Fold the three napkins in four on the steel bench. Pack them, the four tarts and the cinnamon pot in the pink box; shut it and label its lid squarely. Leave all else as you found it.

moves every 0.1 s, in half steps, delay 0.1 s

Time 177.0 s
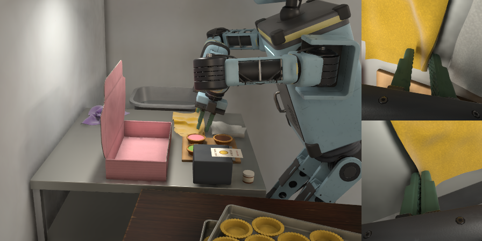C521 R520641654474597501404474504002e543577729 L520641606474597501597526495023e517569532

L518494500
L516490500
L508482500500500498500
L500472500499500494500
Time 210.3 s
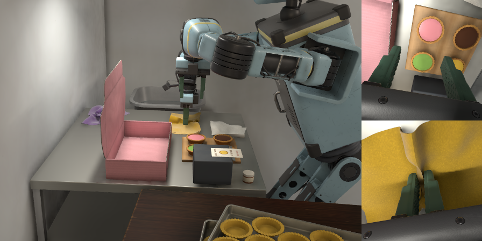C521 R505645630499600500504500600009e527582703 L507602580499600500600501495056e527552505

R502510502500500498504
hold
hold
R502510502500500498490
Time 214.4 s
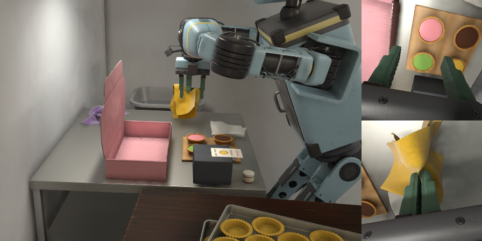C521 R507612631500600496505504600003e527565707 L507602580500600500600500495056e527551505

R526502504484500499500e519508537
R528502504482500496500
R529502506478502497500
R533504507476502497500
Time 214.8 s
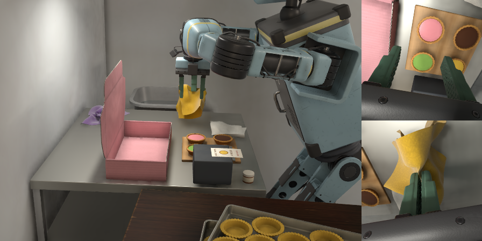C521 R513612632501599483506517598003e531568714 L507602580500600500600500495056e527551505

R536504506476500497500
R538502506476500497500
R538502506476502497500
R537502508474502496500
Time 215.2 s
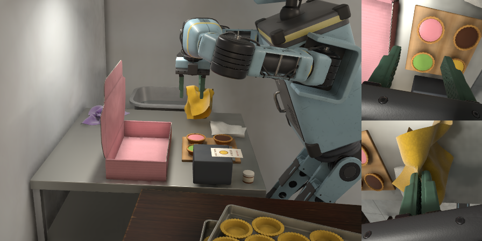C521 R522613634503593464507536593003e541574727 L507602580500600500600500495056e527551505

R537502508474502498500
R537502508474500498500
R538502506476500497500
R536500506476502497500
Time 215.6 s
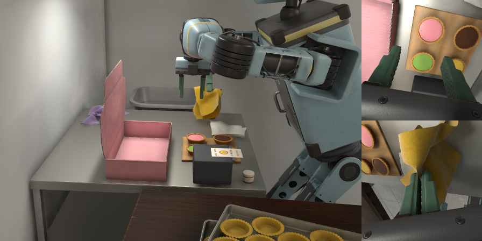C521 R530613635504584447509553584003e552578736 L507602580500600500600500495056e527551505

R533500507476502497500
R533500507478500497500
R531500507480500498500
R525500506482500498500
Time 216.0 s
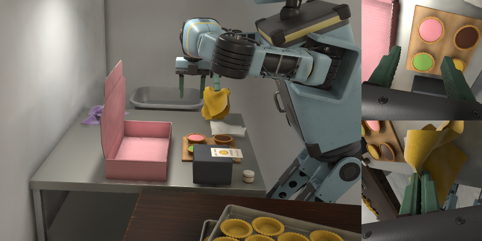C521 R536613636505576435511564576003e561580742 L507602580500600500600500495056e527551505

R521500505484500499500
R520500504488500499500
R516500503490502500500
R510500502492500498500
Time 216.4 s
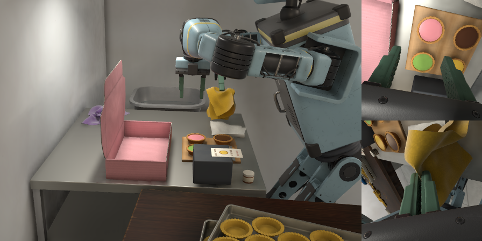C521 R541613637504568426512573568003e571580748 L507602580500600500600500495056e527551505

R506502501
hold
hold
hold
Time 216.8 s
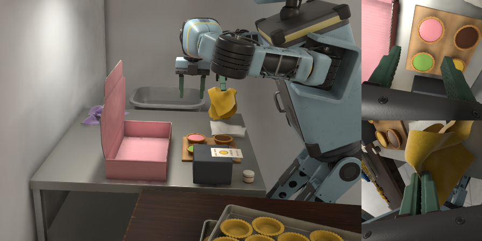C521 R542613638505566425512574566003e573580748 L507602580500600500600500495056e527551505

hold
hold
hold
hold
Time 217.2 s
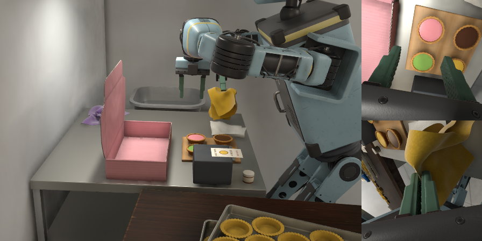C521 R542613638505566425512574566003e572580748 L507602580500600500600500495056e527551505

hold
hold
hold
hold
R501508496499500504500
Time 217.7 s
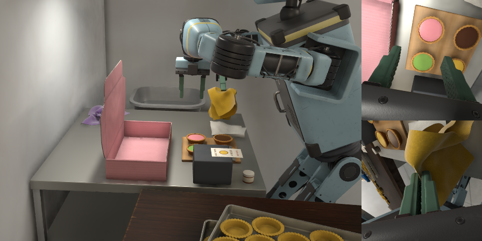C521 R542613638505566425512574567003e572580748 L507602580500600500600500495056e527551505

R502518492497500505500
R500526490496502507500
R498530491496502507500
R501528494496500507500e506506501
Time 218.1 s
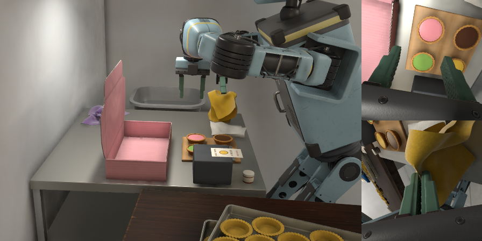C521 R542617636502565424509575565003e573583748 L507602580500600500600500495056e527551505

R503526497e504502501
R503520505
R502516511
R502514521500500502500
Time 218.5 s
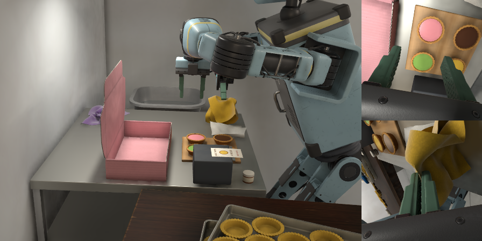C521 R542622636500564423507576564003e574583748 L507602580499600500600501495056e527551505

R504512529
R505512534
R502512535
R503512533
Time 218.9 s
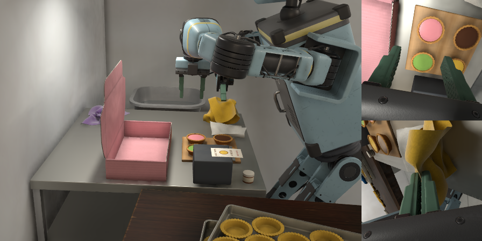C521 R543625642500564423506577564003e582580751 L507602580500600500600500495056e527551505

R503512531
R502514529
R502516527502500498500
R503520525504500499500
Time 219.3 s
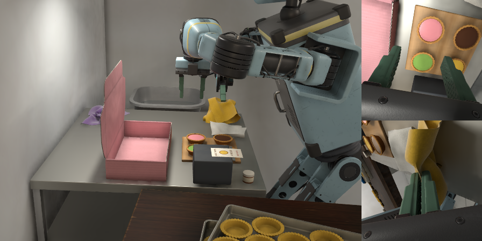C521 R544627648499564423506577564003e587577753 L507602580500600500600500495056e527551505

R502520527506500501500
R502522527508500502500
R502524527510500502500
R502524527510500502500
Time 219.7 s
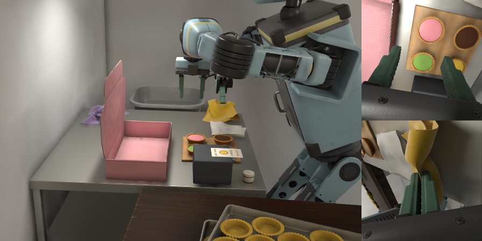C521 R544632654499567426506574567003e591575754 L507602580500600500600500495056e527551505

R500522527510500502500
R501520525510500502500
R502520521510498502500
R502518519508498502500
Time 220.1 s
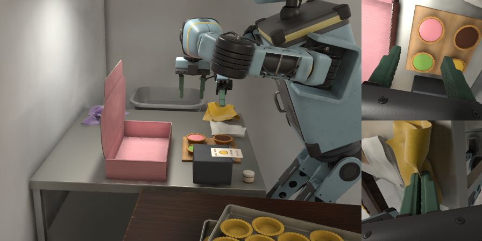C521 R544636660498572431505569572003e593574754 L507602580500600500600500495056e527551505

R500516516507500504500
R499512512
R501508506504500501500
R501504504
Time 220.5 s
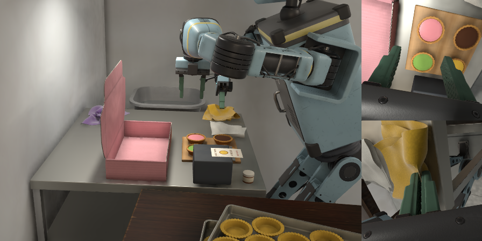C521 R545640663497576435503565576003e594574754 L507602580500600500600500495056e527551505

hold
hold
hold
R498500500500500500510
R500500502500500500508
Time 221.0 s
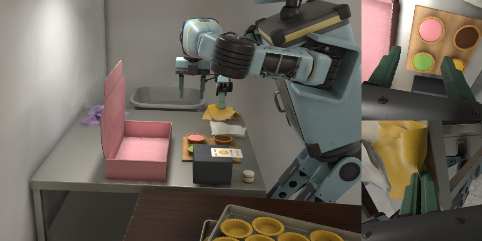C521 R545640664497577436503564576003e594574754 L507602580500600500600500495056e527551505

hold
hold
R500500500500500500511
R500500502
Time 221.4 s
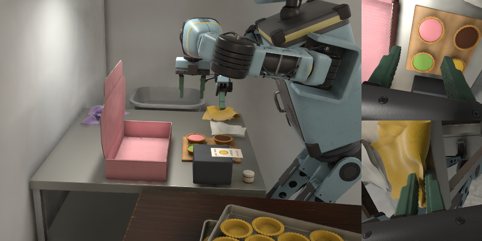C521 R545640664497577436503564576011e594573754 L507602580500600500600500495056e527551505

R501498506500500500510
R499494512
R500490516
R502484521
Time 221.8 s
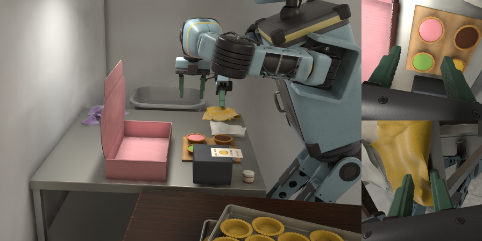C521 R545639666497577436503564576024e596572755 L507602580500600500600500495056e527551505

R501480523
R501478523
R502478521500500500503
R500478516
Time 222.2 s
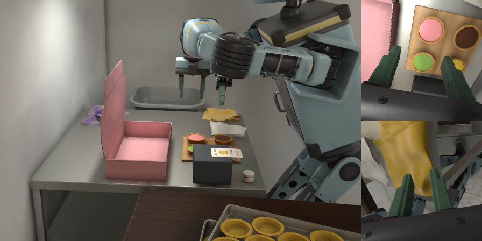C521 R545635671497577436503564577024e600568755 L507602580500600500600500495056e527551505

R500478508500498500505
R499480504502498500500
R498482500503496503500
R498482500503492503500
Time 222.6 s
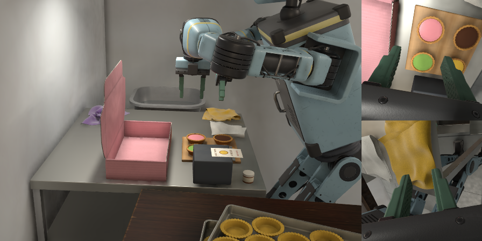C521 R545631672497577436502564577029e602565755 L507602580500600500600500495056e527551505

R498482498505486503505
R497482497507484506500
R497482497509482506500
R494480499509478506500
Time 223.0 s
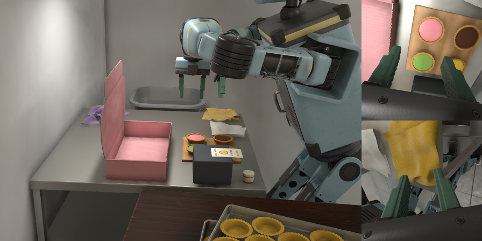C521 R545627672501580440492560580034e601566755 L507602580500600500600500495056e527551505

R494480499510476508504
R492482498512474509500
R493482496512472509500
R493482496512470509500
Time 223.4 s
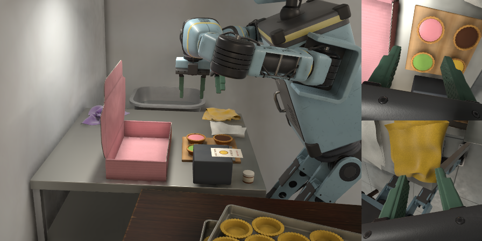C521 R543623672506585447473552581038e595569755 L507602580500600500600500495056e527551505

R492482498514470511505
R490482498516468512500
R491480496516468512500e451508489
R490482498514468511500
